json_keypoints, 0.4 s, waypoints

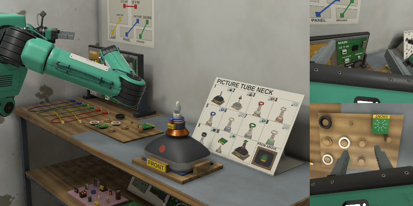R 588 -121 157, 34 8 -94, 22 -98 0, 56. L 557 260 397, 85 -52 -10, -52 -85 -2, 110. Base. Camera -538 -1754 637, 61 76 -25, 78 -62 0
{"right": {"points": [547.2, -129.7, 270.0, 579.5, -83.4, 157.4, 596.0, -157.7, 157.4]}, "left": {"points": [454.4, 322.1, 409.4, 522.8, 204.7, 396.0, 590.3, 315.8, 398.4]}, "base": [0.0, 0.0, 0.000]}

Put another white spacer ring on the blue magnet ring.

{"right": {"points": [561.3, -58.1, 179.1, 588.4, -7.4, 67.1, 613.3, -79.3, 66.4]}, "left": {"points": [454.4, 322.6, 409.2, 522.7, 205.2, 395.9, 590.3, 316.2, 398.4]}}
